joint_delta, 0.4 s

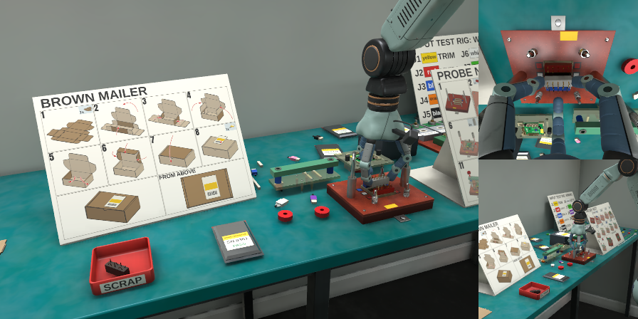R joints -1 11 117 0 42 -60, 394 6 59, 0 0 -100, 49 87 0, 41, tips 0 -32 146, 28 16 146, -19 11 144. Torso joints 163. Base. Camera -232 486 424, 89 -24 -39, -28 -96 -5

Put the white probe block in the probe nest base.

R500510504500485500485t500507498i494491497m499500500
